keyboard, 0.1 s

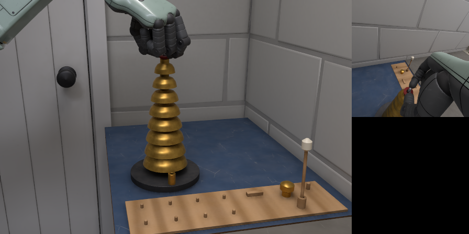R -23 132 761, 18 95 25, 83 0 -56, 5, tips 23 37 129, 24 71 130, 8 53 80, -13 50 71. Base. Camera 400, 0 32 95, 100 0 0

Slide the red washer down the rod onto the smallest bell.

> x4 thumb 0 -1 1 middle 0 0 1
